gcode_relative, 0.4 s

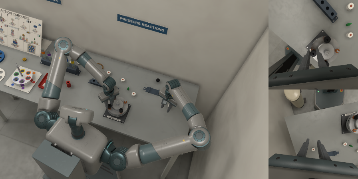R 537 -322 202, 1 1 -100, 19 98 1, 36. L 419 35 115, 0 1 -100, 87 -49 0, 27. Base. Camera -333 -439 1623, 52 21 -83, 46 -89 6

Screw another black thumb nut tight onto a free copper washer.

T2 G91 G1 X0.6 Y-1.9 Z-0.3 A0.1 B0.0 C-49.0 S10.0
